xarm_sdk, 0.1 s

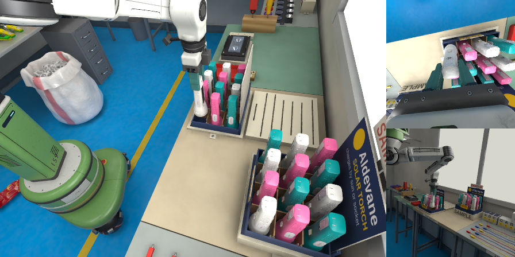R 786 -71 192, 0 0 -100, 37 93 0, 38. Base. Camera 786 -618 630, -5 63 -78, 99 -6 -11
arm.set_servo_cartesian([786.5, -71.2, 191.9, -179.8, -0.1, 158.6])
arm.set_gripper_position(341)
base.move(0.0, 0.0, 0.0)

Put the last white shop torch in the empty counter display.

arm.set_servo_cartesian([786.1, -72.0, 184.0, -179.8, -0.1, 158.6])
arm.set_gripper_position(4)
